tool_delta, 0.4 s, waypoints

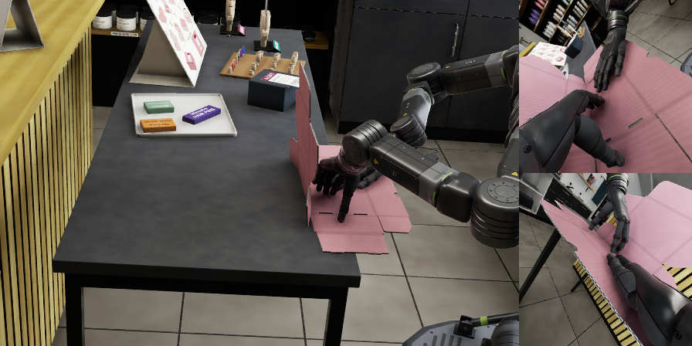R 292 868 1695, -34 90 -27, -68 -44 -59, 28, tips 51 105 74, 27 143 97, 4 153 102, -18 145 97, -40 124 84. L 225 800 1544, -16 99 1, 10 2 -99, 96, tips 15 13 122, 21 -106 124, 5 -106 125, -12 -107 121, -28 -102 103. Base. Camera 1614, 3 43 90, 100 -7 0

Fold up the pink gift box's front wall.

R533492462506505492491t503500500i500495505m499489510r500499501l500500500 L503502518498503501500t501494502i500500500m499496501r500500500l499497498 B500500500
